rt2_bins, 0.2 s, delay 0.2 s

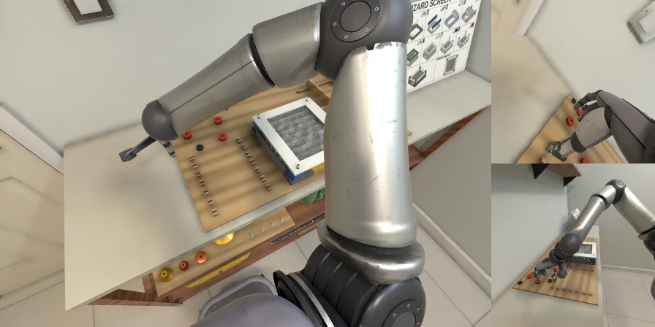R 524 -9 996, 10 1 -100, 99 4 10, 43, tips 13 -1 103, 12 73 99, 5 36 63, -8 34 55. Base. Head -27 56. Camera 115 -33 1415, 51 -25 -83, -45 -89 0

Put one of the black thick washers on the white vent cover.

0 132 118 119 126 131 166 181 129 130 128 128 128 128 128 128 128 128 128 128 128 128 128 128 128
